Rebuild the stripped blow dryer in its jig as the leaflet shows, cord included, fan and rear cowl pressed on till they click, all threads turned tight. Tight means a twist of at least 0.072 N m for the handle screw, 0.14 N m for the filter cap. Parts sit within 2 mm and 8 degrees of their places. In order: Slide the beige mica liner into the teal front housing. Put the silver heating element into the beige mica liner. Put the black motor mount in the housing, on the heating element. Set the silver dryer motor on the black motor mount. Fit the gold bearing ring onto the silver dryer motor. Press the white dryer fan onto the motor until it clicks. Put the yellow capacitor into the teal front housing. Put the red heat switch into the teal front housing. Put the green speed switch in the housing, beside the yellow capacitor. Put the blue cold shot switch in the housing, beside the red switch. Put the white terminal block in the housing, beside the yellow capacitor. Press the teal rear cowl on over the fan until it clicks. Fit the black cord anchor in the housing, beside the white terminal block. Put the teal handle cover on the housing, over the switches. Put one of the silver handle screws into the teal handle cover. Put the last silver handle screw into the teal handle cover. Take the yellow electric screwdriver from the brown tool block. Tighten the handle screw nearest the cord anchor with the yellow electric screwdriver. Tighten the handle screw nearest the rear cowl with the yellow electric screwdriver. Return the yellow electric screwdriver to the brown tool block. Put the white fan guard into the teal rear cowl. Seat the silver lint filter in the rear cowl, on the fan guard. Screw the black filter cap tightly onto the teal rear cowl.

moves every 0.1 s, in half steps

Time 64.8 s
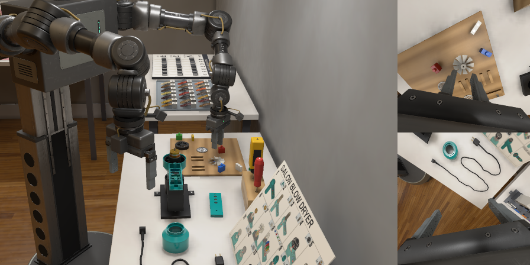C526 R466642483500600500580500440110e413561518 L525708655499600500445500417032e523599702

L499528503
L499510498499500498500
hold
L500502500
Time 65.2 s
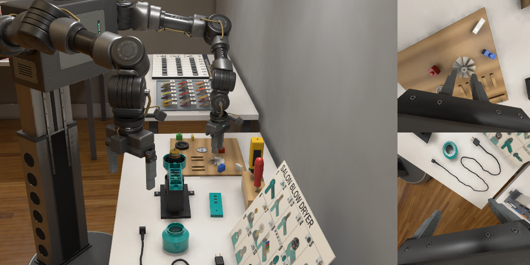C526 R466642483500600500580500440110e413561518 L525712655500600500445500417032e523601701

hold
L500500500
hold
hold
hold
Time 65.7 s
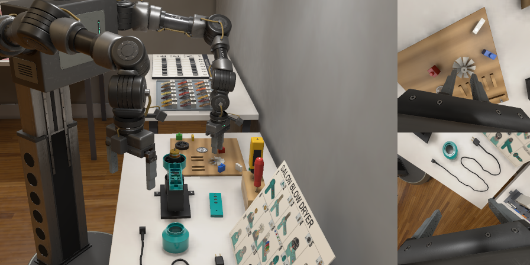C526 R466642483500600500580500440110e414561518 L525712655500600500445500417032e523602701

L500518500
L499536498
L497548499
L497542499
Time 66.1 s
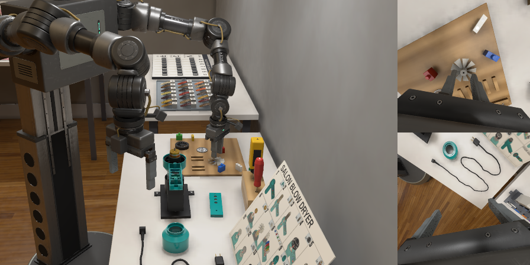C526 R466642483500600500580500440110e413561518 L525717655500600500445500417032e522605699

L498528501
L500514500
hold
hold
